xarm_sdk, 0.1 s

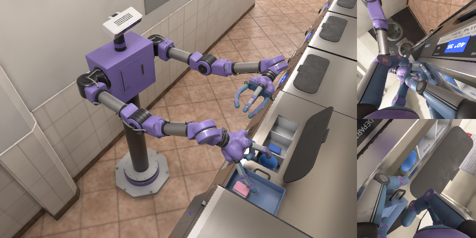R 951 -88 1353, 70 51 -50, 58 1 81, 55, tips 0 -40 179, -26 0 113, 0 35 179, -137 0 162. L 780 83 1375, 0 -91 -41, -19 40 -89, 0, tips 0 -26 162, 40 0 179, -1 -35 190, -32 -4 190. Camera 1054 -734 2217, -42 51 -75, 76 65 1
right.set_servo_cartesian([951.3, -87.7, 1352.7, 121.7, -16.8, 115.7])
right.set_gripper_position(238)
right.move_thumb(0.0, -39.7, 179.1)
right.move_index(-25.8, 0.0, 113.3)
right.move_middle(0.0, 34.6, 178.8)
right.move_ring(-137.0, 0.0, 162.3)
left.set_servo_cartesian([779.7, 82.9, 1375.1, -114.7, -10.1, -175.3])
left.set_gripper_position(0)
left.move_thumb(0.0, -26.2, 162.1)
left.move_index(39.8, 0.0, 179.1)
left.move_middle(-0.8, -35.1, 190.3)
left.move_ring(-32.2, -3.8, 189.7)

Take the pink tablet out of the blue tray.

right.set_servo_cartesian([949.7, -90.3, 1369.5, 122.2, -14.9, 116.5])
right.set_gripper_position(237)
right.move_thumb(0.0, -39.5, 178.9)
right.move_index(-26.0, 0.0, 113.4)
right.move_middle(0.0, 35.3, 178.5)
right.move_ring(-140.1, 0.5, 160.3)
left.set_servo_cartesian([779.6, 82.9, 1375.1, -114.7, -10.1, -175.3])
left.move_thumb(0.0, -29.0, 159.4)
left.move_index(40.4, 0.0, 179.9)
left.move_middle(-0.7, -31.6, 189.8)
left.move_ring(-31.7, -3.8, 189.8)
